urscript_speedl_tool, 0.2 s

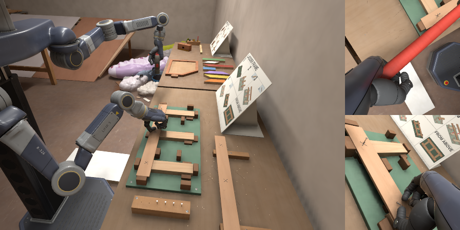R -50 540 704, 12 99 7, 88 -14 46, 4, tips 18 34 106, 18 61 108, 6 44 74, -10 40 66, -21 39 59. L -128 373 1098, -75 64 -17, -66 -73 17, 0, tips 34 -65 102, 21 -42 64, 5 -40 64, -10 -37 60, -22 -34 57. Base. Camera 573, 2 55 84, 100 -3 0

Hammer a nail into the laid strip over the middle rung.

speedl(in_tool([0.000, 0.000, 0.000, 0.00, 0.00, 0.00]), a=5) # right
rq_move(248) # right
set_thumb([0.000, 0.006, 0.001]) # right
set_index([0.003, -0.012, 0.000]) # right
set_middle([0.000, 0.000, 0.000]) # right
set_ring([0.000, 0.000, 0.000]) # right
set_little([0.000, 0.000, 0.000]) # right
speedl(in_tool([0.000, 0.000, 0.000, 0.00, 0.00, 0.00]), a=5) # left
rq_move(255) # left
set_thumb([0.000, 0.000, 0.000]) # left
set_index([0.000, 0.000, 0.000]) # left
set_middle([0.000, 0.000, 0.000]) # left
set_ring([0.000, 0.000, 0.000]) # left
set_little([0.000, 0.000, 0.000]) # left
set_base([0.000, 0.000, 0.00])
